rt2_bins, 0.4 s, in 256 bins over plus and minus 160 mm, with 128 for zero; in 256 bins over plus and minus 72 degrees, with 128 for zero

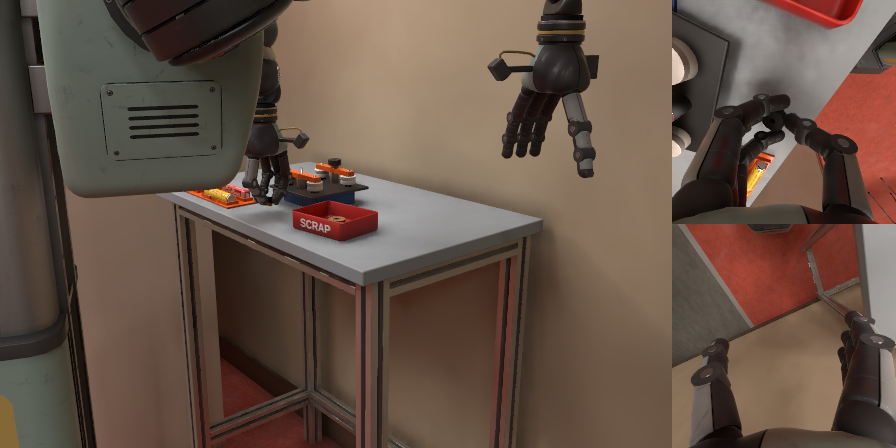R 563 61 183, 0 0 -100, 0 100 0, 126, tips 0 -75 145, 23 74 147, 0 74 147, -23 74 147. L 254 527 38, 0 -1 -100, -74 -68 0, 20, tips 0 9 139, 23 -3 140, 0 -29 148, -23 -5 141. Base. Camera 24 -720 353, 27 92 -28, 96 -29 -1

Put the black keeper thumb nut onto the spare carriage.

0 128 128 128 128 128 128 0 128 128 128 128 128 128 128 128 128 128 128 128 132 130 170 128 128 130 241 128 145 139 128 120 132 128 121 132 128 120 132 128 128 128
